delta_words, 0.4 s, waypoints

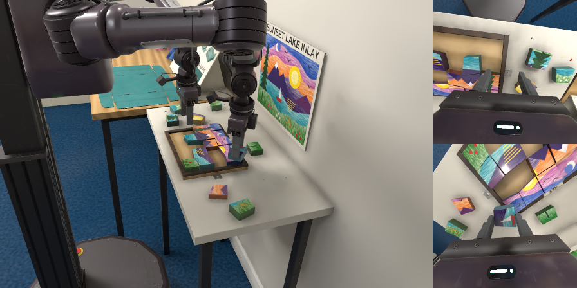R 86 559 879, 0 100 0, 27 0 96, 48. L -79 579 1102, 0 100 0, -34 0 94, 61. Base. Camera 1445, 2 53 85, 100 -4 0

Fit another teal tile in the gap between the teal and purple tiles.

R left 52 away 45 ccw 51 close 10 L left 21 up 1 away 69 ccw 6 B500500500
